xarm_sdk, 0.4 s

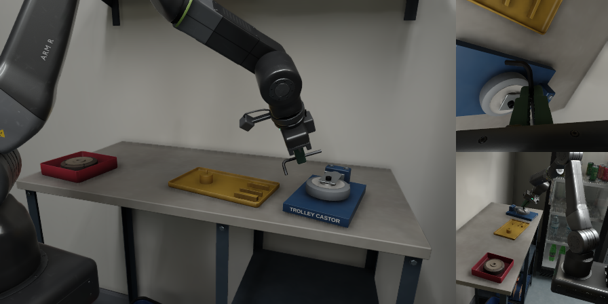R 505 -427 112, 58 -14 -80, 76 44 47, 5. Base. Camera -221 -540 324, 89 36 -27, 38 -92 2
arm.set_servo_cartesian([504.6, -426.6, 112.4, 149.5, 21.3, 108.1])
arm.set_gripper_position(38)
base.move(0.0, 0.0, 0.0)

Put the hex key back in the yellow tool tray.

arm.set_servo_cartesian([503.8, -375.7, 94.7, 173.4, 20.2, 136.7])
arm.set_gripper_position(0)
base.move(-0.1, 0.0, 0.0)
